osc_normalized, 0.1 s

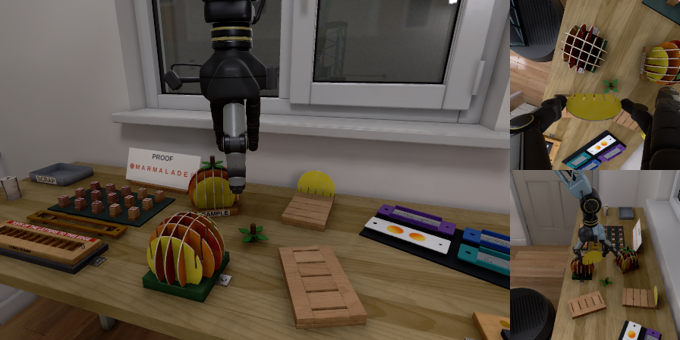R 537 -316 191, 0 -2 -100, 100 -6 0, 95, tips 0 -62 176, 30 113 167, 0 57 178, -30 112 167. Camera 87 -297 344, 93 -10 -34, -11 -99 0

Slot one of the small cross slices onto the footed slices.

[-0.055, 0.067, -0.022, -0.001, -0.004, -0.111, -0.06, 0.000, 0.000, 0.000, 0.000, 0.000, 0.000, 0.000, 0.000, 0.000, 0.000, 0.000, 0.000]
